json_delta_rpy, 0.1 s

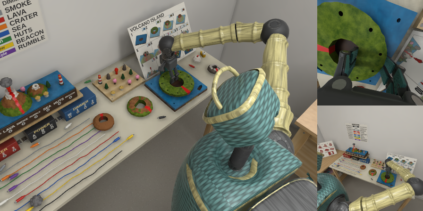R 769 -280 52, 3 -17 -99, 99 17 0, 68. Base. Camera -184 469 1204, 52 -39 -76, -53 -85 6

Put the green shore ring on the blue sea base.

{"arm": {"position": {"x": -0.1, "y": 0.9, "z": -1.6}, "grip": 0.55}}
